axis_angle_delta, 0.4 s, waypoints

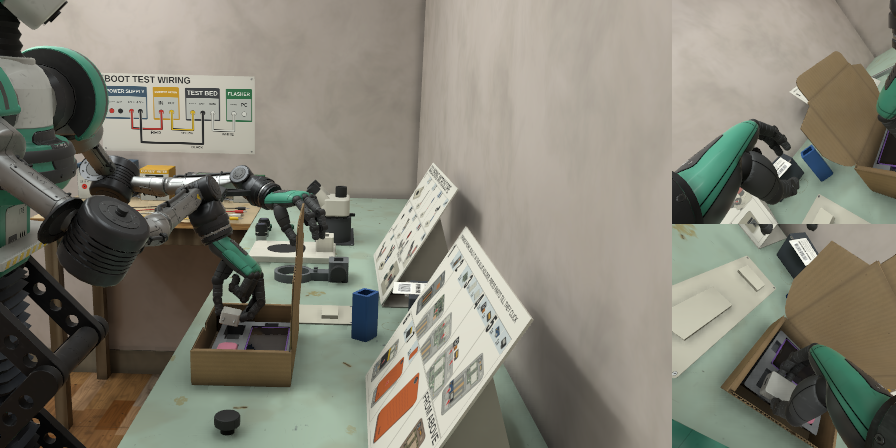R 395 43 847, -21 -15 -97, 98 1 -21, 28, tips 15 24 124, 23 67 125, 6 68 125, -10 43 56, -22 42 51. L 526 199 947, 47 -40 -79, -61 51 -61, 40, tips 15 -19 124, 24 -74 125, 6 -74 126, -10 -40 66, -22 -39 59. Base. Camera 578 -1172 1285, 0 98 -22, 100 0 2

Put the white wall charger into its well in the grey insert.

right position: 0.8 0.0 -1.0; rotation: 0.00 0.01 -1.00 1.5; gripper: 1.3; thumb: 0.2 2.5 -0.8; index: -0.1 -1.3 -0.4; middle: 0.0 -1.2 -0.5; ring: 0.0 -0.1 0.0; little: 0.0 0.0 0.0
left position: 0.0 0.0 0.0; gripper: 4.1; thumb: 0.1 0.0 0.0; index: 0.0 0.0 0.0; middle: 0.0 0.0 0.0; ring: 0.0 0.0 0.0; little: 0.0 0.0 0.0
